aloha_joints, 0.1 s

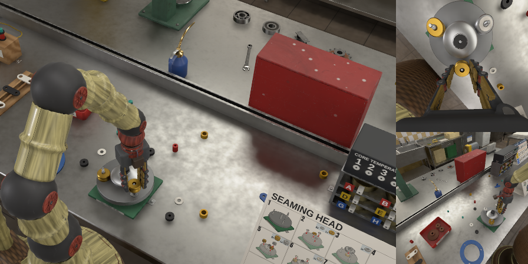R joints -17 -10 38 119 0 32 124, 379 108 112, 0 0 -100, 96 -30 0, 40. Torso joints 268. Base. Camera -287 -689 1467, 52 44 -73, 68 -73 5
[-0.295, -0.169, 0.663, 2.082, 0.007, 0.564, 2.162, 0.30, 0.268, 0.000, 0.000, 0.000]

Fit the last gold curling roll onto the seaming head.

[-0.295, -0.156, 0.675, 2.077, 0.007, 0.541, 2.161, 0.24, 0.268, 0.000, 0.000, 0.000]
